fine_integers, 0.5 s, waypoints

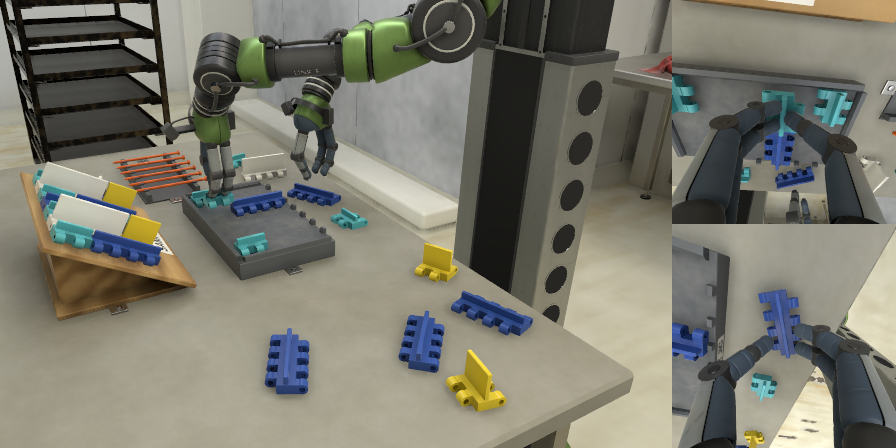R 257 -210 64, 0 0 -100, -93 -38 0, 22, tips 0 -20 145, 12 19 146, -12 19 146. L 481 -160 87, 0 0 -100, 0 -100 0, 2, tips 0 9 145, 12 -10 146, -12 -10 146. Base. Camera 802 807 482, -46 -78 -42, -86 50 1
25703,-20954,6398,-26043,17520,-35,2231,0,-2017,14506,1151,1928,14638,-1151,1921,14621,48058,-15980,8666,31414,-63,-41,189,0,854,14467,1151,-1050,14630,-1152,-1041,14608,0,0,0

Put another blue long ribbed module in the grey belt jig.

25591,-20822,2836,-26047,17523,124,1108,0,-1402,14506,1151,1189,14642,-1152,1328,14624,48283,-16099,7214,31545,-195,210,0,0,199,14209,1152,-521,14449,-1152,-577,14454,7,2,-1
